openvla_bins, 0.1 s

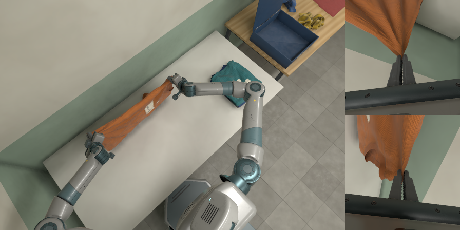R -18 -238 1420, -45 -37 81, -51 -64 -57, 5. L -463 113 1207, -50 -29 82, -42 91 7, 4. Base. Camera 2425, -1 -35 -94

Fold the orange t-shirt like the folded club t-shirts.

135 138 134 126 130 128 13 135 138 134 125 130 127 1 128 128 128
